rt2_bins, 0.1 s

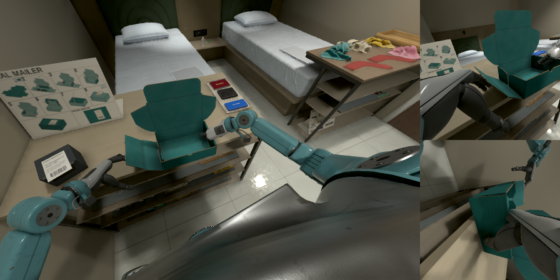R 516 -225 26, 61 0 -79, 2 100 2, 3, tips 14 47 122, 20 66 124, 4 65 125. L 445 131 86, 2 -55 -84, -96 22 -17, 87, tips 15 4 125, 21 -98 125, 4 -97 125. Base. Head -27 53. Camera 129 -33 563, 53 -27 -80, -45 -89 0

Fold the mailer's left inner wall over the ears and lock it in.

0 128 128 128 128 128 128 255 128 128 128 128 128 128 128 128 128 129 126 129 130 126 130 24 128 128 128 128 128 128 128 128 128 128 128 128 128 128
